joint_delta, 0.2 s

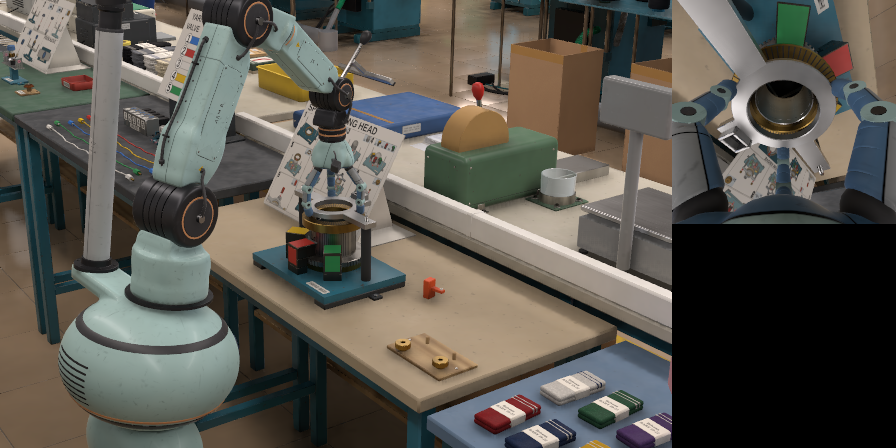R joints -14 13 110 -4 48 -101, 418 104 168, 1 -1 -100, -46 89 -1, 112, tips 0 -64 147, 56 31 147, -55 31 147. Torso joints 260. Base. Camera -891 -1615 937, 57 74 -35, 79 -61 0

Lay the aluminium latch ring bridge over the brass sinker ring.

R500501502499496501486t500509501i488493501m512494500 B500500500
